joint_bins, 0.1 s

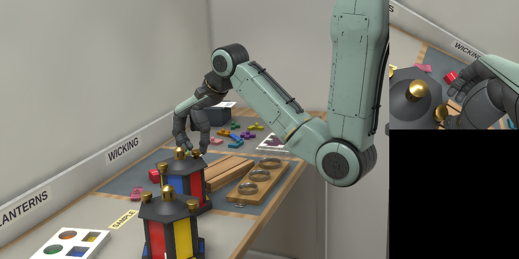R joints -14 -2 132 -2 -93 2, 500 119 140, 0 0 -100, 98 19 0, 33, tips 15 31 148, 30 83 150, 8 83 150, -13 49 79. Torso joints 694. Base. Camera -517 787 562, 80 -53 -29, -57 -82 -8

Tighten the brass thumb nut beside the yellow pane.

124 128 128 126 128 131 75 128 128 128 128 128 128 128 128 128 128 128 128 128 128 128 128
